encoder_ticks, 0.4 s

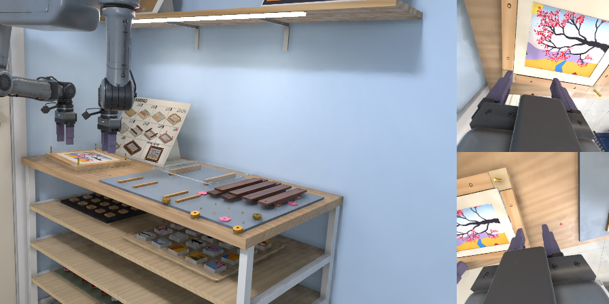R joints -1 1 -48 92 6 -91 61, 303 34 85, 0 0 -100, -32 -95 0, 38. L joints -17 -4 13 107 -16 -90 -17, 320 291 85, 0 0 -100, -32 -95 1, 80. Torso joints 619. Base. Camera -924 -1109 402, 88 44 -18, 46 -89 6
2039,2059,1504,3092,2115,1014,2739,38,1852,2000,2194,3266,1872,1029,1859,80,619,0,0,2048

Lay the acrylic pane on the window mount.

2039,2059,1506,3093,2114,1015,2738,38,1853,2001,2192,3266,1872,1029,1861,80,619,44,-97,2048
